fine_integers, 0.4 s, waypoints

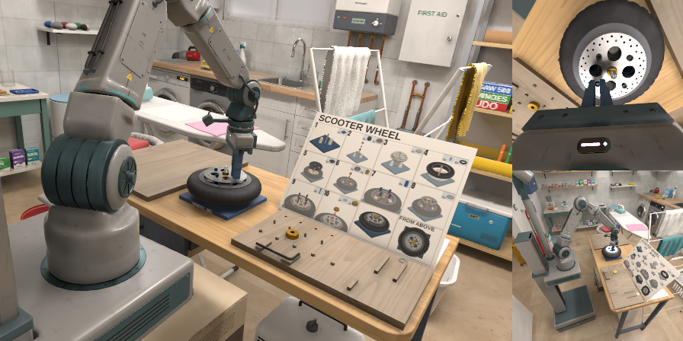R 537 31 96, -1 1 -100, 68 73 0, 8. Base. Camera -304 -491 482, 82 45 -35, 51 -85 10
53678,3141,9645,-11411,-29176,-56,768,0,0,0

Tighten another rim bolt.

53724,3079,9634,-23571,-20709,-14,0,-10,6,0
